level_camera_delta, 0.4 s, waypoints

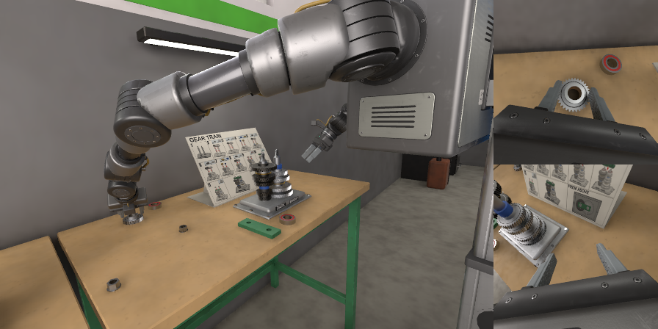R 258 225 1087, -71 71 0, 0 0 100, 76. L -421 325 803, -29 71 65, 91 0 40, 52. Base. Camera 358, -1 22 98, 100 6 0

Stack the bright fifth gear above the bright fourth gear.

R500500500 L501506500500500500460 B500500500
